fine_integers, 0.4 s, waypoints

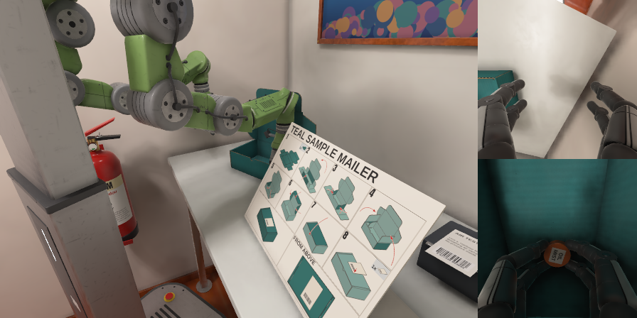R 526 -210 18, 0 0 -100, 100 -9 -1, 25, tips 19 -21 146, 18 20 146, -18 19 146, -18 -20 146. L 481 133 139, 2 0 -100, 12 99 0, 103, tips 18 60 147, 18 -59 147, -18 -60 147, -18 60 147. Base. Camera -257 -682 490, 68 60 -42, 64 -77 -7
52648,-20956,1786,-23149,-21143,5,2482,1872,-2091,14587,1842,1991,14558,-1842,1907,14558,-1842,-1961,14567,48090,13270,13925,1950,31166,17,10302,1811,5961,14673,1842,-5941,14700,-1843,-5961,14697,-1842,5964,14665,0,0,0

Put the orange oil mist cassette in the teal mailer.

52653,-20952,1790,-23128,-21165,-3,3040,1893,-2410,14612,1842,2334,14597,-1842,2225,14591,-1842,-2238,14592,48076,13263,13932,1950,31166,15,10327,1811,5971,14668,1842,-6005,14676,-1842,-6017,14673,-1842,6057,14667,-17,4,-6
